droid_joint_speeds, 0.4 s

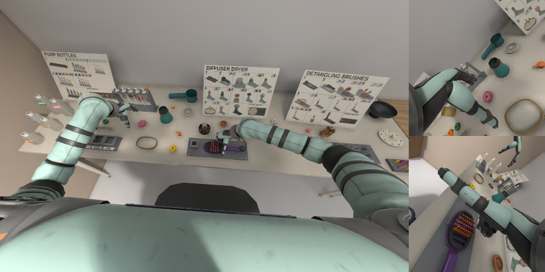R joints 42 38 -68 89 79 -47 -10, 408 -63 86, 0 -1 -100, 29 96 -1, 0, tips 104 16 34, 16 28 62, 5 30 62. L joints 9 45 -3 105 63 -84 39, 455 381 202, -1 0 -100, -100 2 1, 81, tips 13 10 103, 18 -89 104, 3 -89 105. Torso joints 387. Base. Camera 68 5 723, 51 3 -86, 7 -100 0

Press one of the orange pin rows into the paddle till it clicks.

[0.05, -0.10, -0.02, -0.33, 0.71, -0.16, -1.03, 0.99, 0.000, 0.000, 0.000, 0.000, 0.000, 0.000, 0.000, 0.000, 0.000, 0.00, 0.00, 0.00, 0.00, 0.00, 0.00, 0.00, 0.00, 0.000, 0.000, 0.000, 0.000, 0.000, 0.000, 0.000, 0.000, 0.000, 0.000, 0.000, 0.000, 0.000]
